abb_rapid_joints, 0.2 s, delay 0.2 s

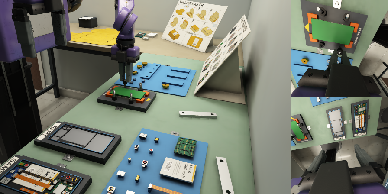R joints 158 66 46 123 81 116 -170, 380 -272 260, 0 0 -100, 0 -100 0, 94. L joints 134 11 37 113 -38 -51 -12, 425 73 55, 1 0 -100, -100 -2 -1, 16. Torso joints 698. Base. Camera 767 -700 411, -28 84 -46, 94 34 4
T_ROB_R: MoveAbsJ [157.8,66.4,45.7,123.5,81.2,116.3,-170.4], vmax, fine, tool0;
T_ROB_R: g_MoveTo 94.0;
T_ROB_L: MoveAbsJ [134.1,10.6,37.2,112.8,-37.7,-51.0,-12.0], vmax, fine, tool0;
T_ROB_L: g_MoveTo 15.9;
Set_torso [697.6];
Set_base [0.0,0.0,0.0];

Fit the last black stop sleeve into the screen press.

T_ROB_R: MoveAbsJ [157.9,66.4,45.7,123.5,81.2,116.3,-170.4], vmax, fine, tool0;
T_ROB_L: MoveAbsJ [131.4,8.7,35.7,112.0,-40.3,-47.5,-12.0], vmax, fine, tool0;
T_ROB_L: g_MoveTo 0.0;
Set_base [-0.1,0.0,0.0];
